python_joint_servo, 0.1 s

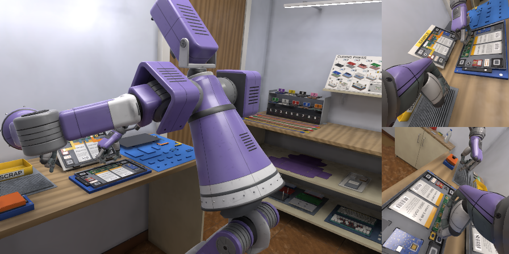R joints 116 12 -115 84 111 -31 -30, 472 110 838, -1 -1 -100, 2 100 -1, 23, tips 16 21 106, 17 73 107, 7 43 67, -10 41 59. L joints 58 80 -42 100 102 -49 -38, 468 356 877, 1 0 -100, -70 71 -1, 0, tips 21 -44 80, 17 -48 124, 7 -43 74, -10 -40 66. Torso joints 415. Base. Camera -536 728 1316, 64 -72 -25, -74 -67 5
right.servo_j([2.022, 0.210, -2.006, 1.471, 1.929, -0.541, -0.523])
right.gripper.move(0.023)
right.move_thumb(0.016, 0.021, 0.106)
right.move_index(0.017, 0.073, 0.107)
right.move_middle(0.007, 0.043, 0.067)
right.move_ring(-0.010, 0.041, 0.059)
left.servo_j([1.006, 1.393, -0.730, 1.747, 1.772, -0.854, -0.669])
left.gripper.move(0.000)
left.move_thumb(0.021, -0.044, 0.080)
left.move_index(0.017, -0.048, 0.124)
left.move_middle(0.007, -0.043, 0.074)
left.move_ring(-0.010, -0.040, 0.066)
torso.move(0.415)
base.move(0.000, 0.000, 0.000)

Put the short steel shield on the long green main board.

right.servo_j([1.962, 0.069, -1.960, 1.290, 1.930, -0.578, -0.538])
right.gripper.move(0.008)
right.move_thumb(0.016, 0.023, 0.105)
right.move_index(0.017, 0.070, 0.106)
left.servo_j([1.006, 1.392, -0.731, 1.747, 1.771, -0.854, -0.668])
left.move_thumb(0.022, -0.044, 0.080)
left.move_ring(-0.009, -0.041, 0.066)
